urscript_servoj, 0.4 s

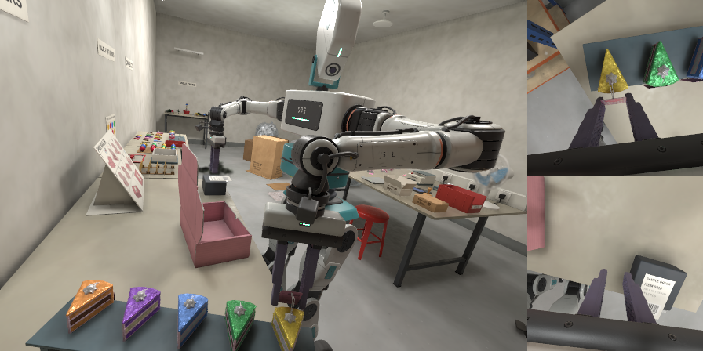R joints 84 78 -94 125 83 -83 50, 350 -332 901, 0 0 -100, -4 -100 0, 29. L joints 91 71 -99 91 85 -81 80, 468 465 909, 5 8 -100, 85 -52 0, 37. Torso joints 386. Base. Camera 712 723 1236, -50 -82 -29, -87 48 13
servoj([1.4591, 1.3529, -1.6333, 2.1796, 1.4524, -1.4435, 0.8719]) # right
rq_move(198) # right
servoj([1.5910, 1.2401, -1.7323, 1.5956, 1.4775, -1.4112, 1.3938]) # left
rq_move(182) # left
set_torso([0.386])
set_base([0.000, 0.000, 0.0000])

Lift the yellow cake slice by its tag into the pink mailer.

servoj([1.4590, 1.3545, -1.6334, 2.1804, 1.4522, -1.4430, 0.8714]) # right
servoj([1.6674, 1.2235, -1.6611, 1.4966, 1.5314, -1.5581, 1.2978]) # left
rq_move(184) # left
